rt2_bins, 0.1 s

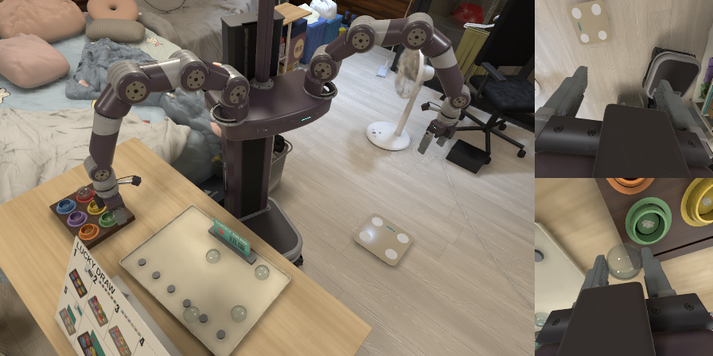R 115 -623 75, 1 0 -100, -99 -14 -1, 47. L 398 502 193, 0 0 -100, 0 -100 0, 94. Base. Camera 933 -576 1023, -58 37 -73, 48 87 7

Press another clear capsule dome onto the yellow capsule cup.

0 111 118 129 128 128 117 154 128 128 128 128 128 128 0 128 128 128
